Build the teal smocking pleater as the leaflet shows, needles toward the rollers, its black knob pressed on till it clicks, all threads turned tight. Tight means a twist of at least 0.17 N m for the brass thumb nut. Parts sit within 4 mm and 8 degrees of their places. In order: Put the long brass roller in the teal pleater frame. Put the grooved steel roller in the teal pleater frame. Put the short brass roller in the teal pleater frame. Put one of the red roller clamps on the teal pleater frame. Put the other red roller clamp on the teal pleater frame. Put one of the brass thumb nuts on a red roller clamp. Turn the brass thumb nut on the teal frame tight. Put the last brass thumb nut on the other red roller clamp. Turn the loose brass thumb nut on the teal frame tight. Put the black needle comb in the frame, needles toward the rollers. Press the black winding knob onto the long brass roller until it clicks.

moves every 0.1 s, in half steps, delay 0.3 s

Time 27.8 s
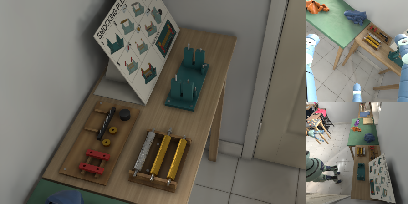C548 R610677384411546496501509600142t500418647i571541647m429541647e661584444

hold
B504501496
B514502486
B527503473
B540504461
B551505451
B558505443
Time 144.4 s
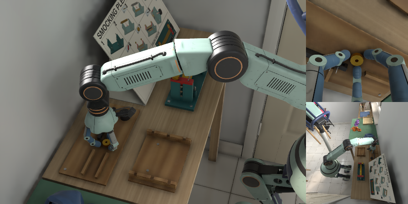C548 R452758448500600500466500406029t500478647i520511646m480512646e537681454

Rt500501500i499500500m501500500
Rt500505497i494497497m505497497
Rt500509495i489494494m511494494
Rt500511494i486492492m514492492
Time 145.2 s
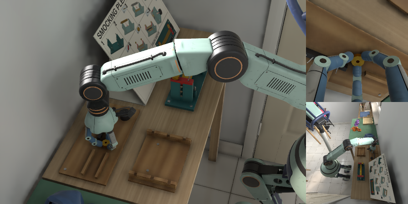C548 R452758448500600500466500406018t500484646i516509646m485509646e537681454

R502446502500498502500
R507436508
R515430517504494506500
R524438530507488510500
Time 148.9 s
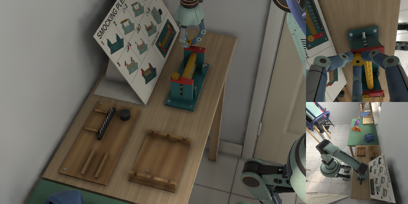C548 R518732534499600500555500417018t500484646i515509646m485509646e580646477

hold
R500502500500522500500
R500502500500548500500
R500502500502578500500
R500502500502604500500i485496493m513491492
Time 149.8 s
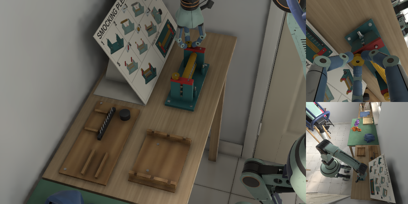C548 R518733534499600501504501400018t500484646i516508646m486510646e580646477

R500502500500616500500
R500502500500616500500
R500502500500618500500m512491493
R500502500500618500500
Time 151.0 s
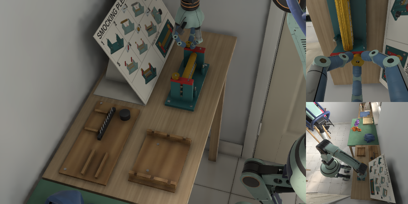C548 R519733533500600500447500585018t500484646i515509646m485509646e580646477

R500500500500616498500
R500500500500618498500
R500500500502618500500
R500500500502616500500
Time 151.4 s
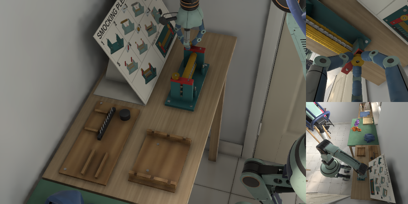C548 R518733533500600499531501595018t500484646i515509646m485509646e580646477

R500500500500618500500
R500500500500618498500
R500500500500616498500
R500500500500610500500
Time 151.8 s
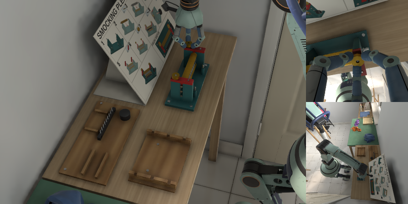C548 R518733533499600500593501538018t500484646i515509646m485509646e580646477

R500500500500570500500
hold
hold
R500500498500500500500
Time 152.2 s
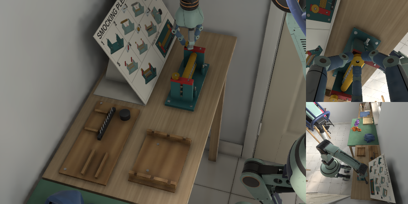C548 R518733534499600500589501455018t500484646i515509646m485509646e580646478

hold
Rt500507497i489497495m510493495
R500500498500498500500t500502499i496499498m503498498
R500500498500494500500t500499500i501501500m499501500
R500500498500490500500t500497500i502502500m497502500
R500500500500480500500t500496500i503502500m497502500
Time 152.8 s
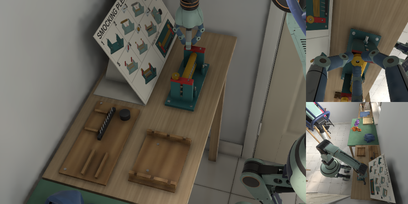C548 R518733534499600500584500445018t500484646i516509646m485509646e580646478

R500500500500444500500
R500500500500408500500t500498500
R500500500500394502500t500498500
R500500500500388502500m499500500
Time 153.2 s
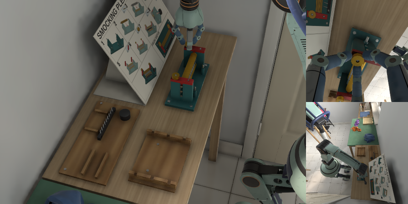C548 R518733534500600500591500458026t500480646i518510646m482511646e580646477

R500500500500388500500
R500500500500388500500t500499500
R500500500500388500500i501501501m499501501
R500500500500388500500
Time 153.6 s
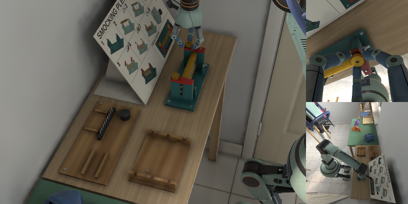C548 R518733534499600500594501535029t500477646i519511646m481511646e580646477

R500500500500388500500
R500500500500388502500
R500500500498390502500
R500500500500388500500
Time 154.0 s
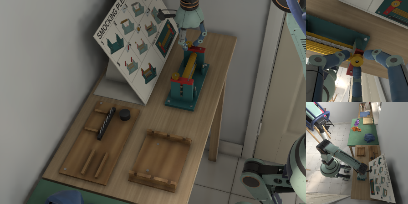C548 R518733534500600500537500593031t500477646i520512647m480512647e580646477

R500500500500388500500
R500500500500390500500
R502500500500388500500
R500500500500390500500
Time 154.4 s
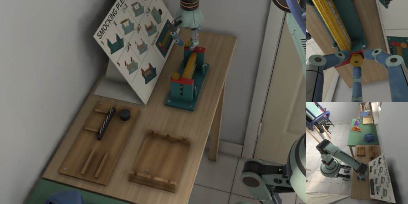C548 R518733534499600500456499590031t500477646i520512647m480512647e580646477

R500500500500388500500
R500500500500388500500
R500500500500388500500
R500500500500388500500
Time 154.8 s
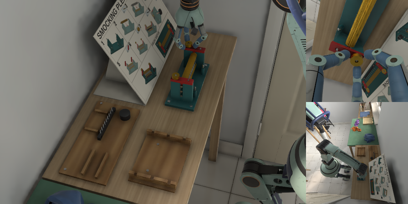C548 R518733533499600500404499528031t500477646i520512647m480512647e580646477

R500500500500390500500
R500498500500388500500
R500498500500388500500
R500500500500388500500
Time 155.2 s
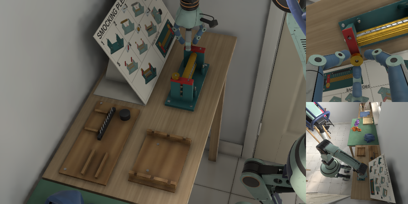C548 R518733534500600500415500448031t500477646i520512647m480512647e580646477

R500500500500388502500
R500500500500388502500
R500500500500388500500
R500500500500396500500
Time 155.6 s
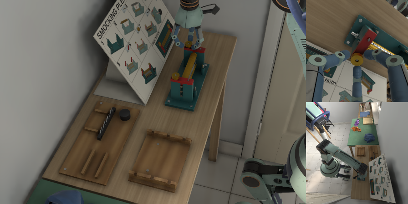C548 R518733534500600500482500402031t500477646i520512647m480512647e580646477

R500500500500434500500
hold
hold
hold
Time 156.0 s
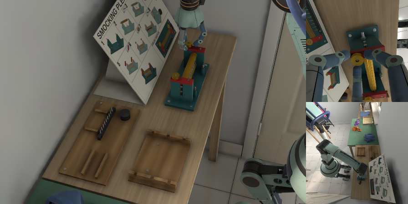C548 R518733534500600500555500417031t500477646i520512647m480512647e580646477

Rt500504500i495497500m505497500
R500500500500502500500
R500500500500506500500t500504501i495497500m505497500
R500500500500510500500t500504500i495497499m505497499
R500500500500518500500t500505500i499499499m501499499
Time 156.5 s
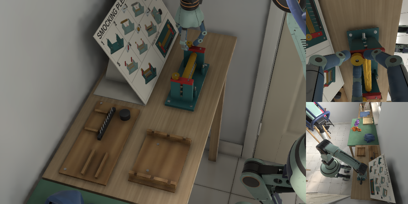C548 R518733534500600500559501419027t500479646i519511647m481511647e580646477

R500500500500532500500t500502499i497498499m502498499
R500500500500566500500t500506497i490495496m509494496
R500500500500600500500t500511494i483492491m516490491
R500500500500614500500t500515493i480490488m519489489
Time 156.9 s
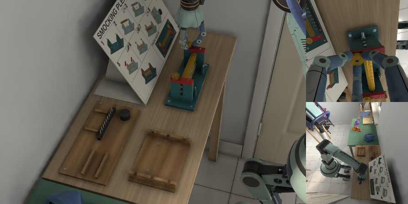C548 R518733534500600500549501413021t500482647i517509647m484510647e580646477

R502500500500618498500t500514493
R502500500500620498500m517490490
R500500498500620500500i481491489m518491490
R500500498500618500500
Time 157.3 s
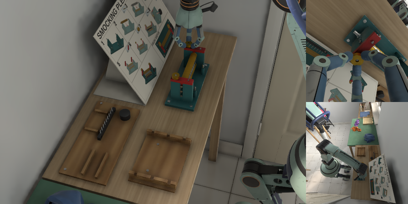C548 R518733534499600500479500402018t500483646i515508647m485508646e580646477

R500500498500620500500
R500500498500618500500
R500500498500620500500
R500500498500618500500
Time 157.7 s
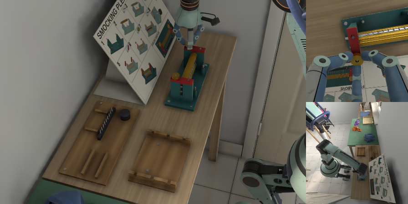C548 R518733534500600500411500455018t500483646i515508647m485508646e580646477

R500500498500618500500
R500500498500620500500
R500500498498618500500
R498500498498616500500
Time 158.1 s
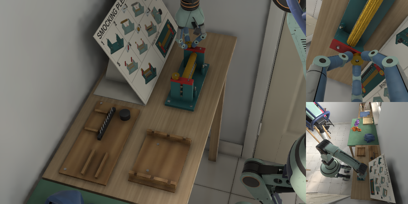C548 R519733534500600501409499541018t500483646i515508647m485508646e580646477

R498500498500620500500
R498500498500620498500
R498500500500618500500
R498500500500618500500
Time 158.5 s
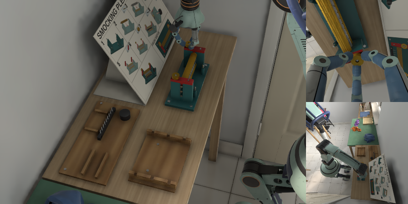C548 R519733534500600500473500596018t500483646i515509647m485508646e580646477

R500500500502620500500
R498500500502618498500
R500500500500618500500m518492490
R500500500500618500500
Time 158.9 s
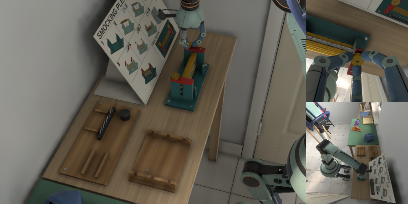C548 R519733533500600500558500582018t500484646i515509647m485508646e580646477

R500500500500620500500
R500500500500620500500
R500500500500610500500
R500500500500570498500
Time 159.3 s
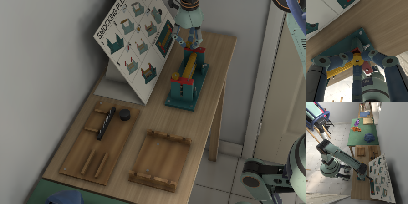C548 R518734533500600500600500507018t500483646i516508647m486509646e580646477

hold
R502500500500504500500
hold
Rt500510495i485493492m514493493
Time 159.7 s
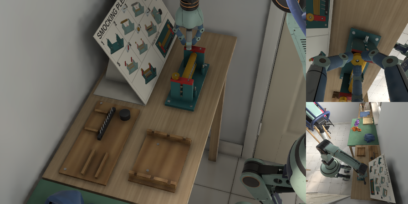C548 R518734533500600500584500446018t500483646i516508647m486509646e580646477

R502500500500498500500t500503499i495498498m505498498
R502500500500494500500t500499500i501501500m499501500
R500500500500490500500t500497500i503502500m497502500
R500500500500480500500t500496500i504502500m496502500
R500500500500444500500i503502500
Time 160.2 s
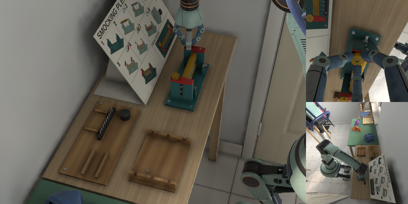C548 R518734533500600500584500446019t500483646i516508647m486509646e580646477

R500500500500408500500t500498500m497502500
R500500500500392500500t500499500i501501500m498501500
R500500500500390502500t500499500
R500500500500388502500t500499500
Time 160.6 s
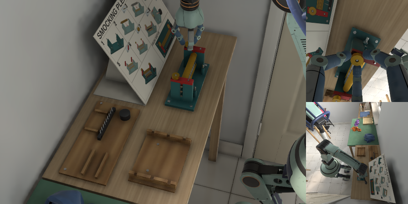C548 R519733533500600500594500465027t500479646i520510647m482511647e580646477

R500500500500388500500
R500500500500386500500
R500500500498386500500
R500500500498388500500
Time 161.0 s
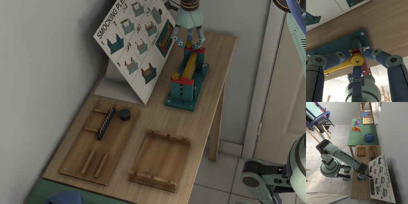C548 R519733533499600500590500544030t500477646i521511647m480512647e580646477

R500500500500388500500
R500500500500388500500
R500500500500388500500
R500500500498388500500
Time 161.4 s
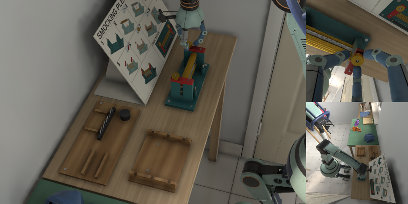C548 R519733533500600500527500596030t500477646i521511647m480512647e580646477

R500500500498388500500
R500500500500390502500
R500500500500388502500
R500500500500388500500
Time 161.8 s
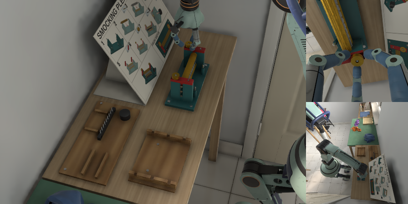C548 R519733533500600500446500584030t500477646i521511647m480512647e580646477

R500500502500390500500
R500500500500390500500
R500500500500388500500
R500500500500388500500
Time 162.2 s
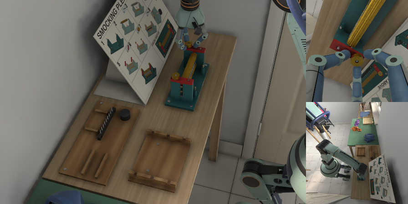C548 R519733533500600500401500517030t500477646i521511647m480512647e580646477

R500500500500390500500
R500500500500388500500
R500500500500388500500
R500500500500388500500
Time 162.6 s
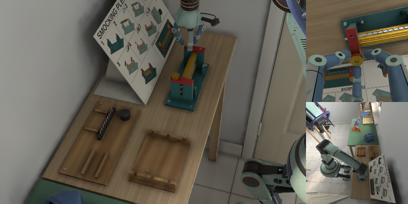C548 R519733533500600500421500439030t500477646i521511647m480512647e580646477

R500500500500388500500
R500500500500390500500
R500500500498396502500
R500500500498436502500
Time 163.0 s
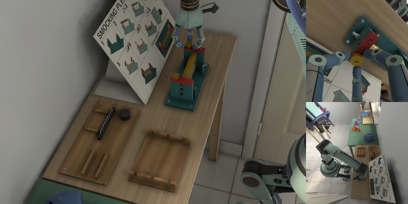C548 R519733534500600500493500400030t500477646i521511647m480512647e580646477

R500500500500476500500
hold
hold
Rt500505500i495498500m504497500
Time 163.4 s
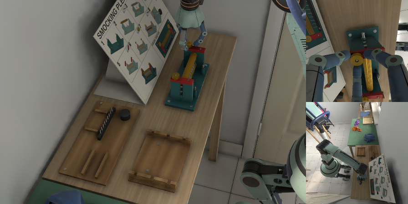C548 R519733533499600500558500418030t500477646i521511647m480512647e580646477

R500500500500502500500
R500500500500506500500t500505500i495497500m504497500
R500500500500510500500t500500501i495497500m505497500
R500500500500518500500t500499500i499500499m505498500
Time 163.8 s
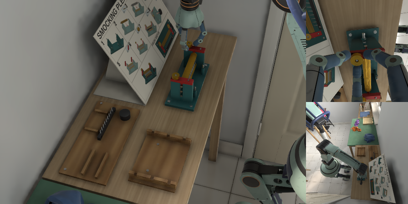C548 R519733533500600500559500419026t500479646i519511647m481511647e580646477

R500500500500532500500t500503499i495498498m503498499
R500502500500566500500t500509496i489494494m509495494
R500502500500600500500t500512495i485492492m512492492
R500500500500616500500i486492492m513491492
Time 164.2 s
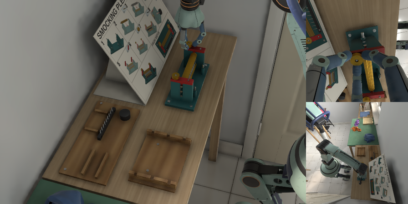C548 R519733533500600500550500413022t500480647i517509647m485509648e580646477

R500500500500618498500t500512495i485491492m513490492
R500500500500618498500t500514494i483490491m515489491
R500500502500620498500t500514493i483490490m516489490
R500500500500618500500
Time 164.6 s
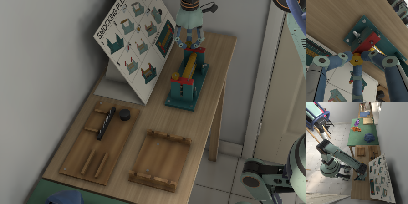C548 R518734533499600500479500402018t500482646i515508646m486509646e580646477

R500500500500618500500
R502498500500620500500
R502500500500620498500
R502500500500620498500
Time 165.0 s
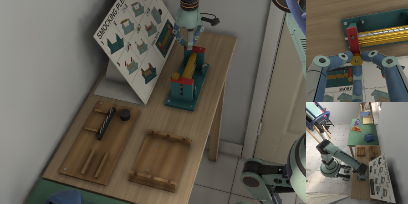C548 R518734533499600500411500454017t500482646i514509646m486509646e580646477

R500498500500620500500m515487490
R500500500500618500500
R502500498500618500500
R502500498500618498500
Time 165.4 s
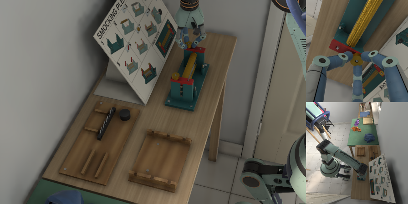C548 R518734534500600500409500541017t500483646i514509646m487510646e580646478

R500500498500618498500
R500500498500620500500
R500498498502620500500
R500500498500618500500
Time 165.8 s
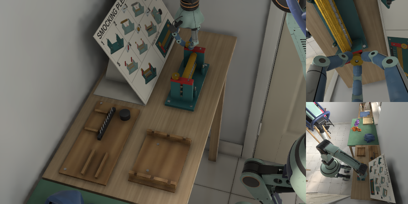C548 R519734534500600500473500596017t500483646i514509646m486509646e580646478

R500500498500618500500
R500498498500618500500
R498500498500620498500
R498500500500620500500
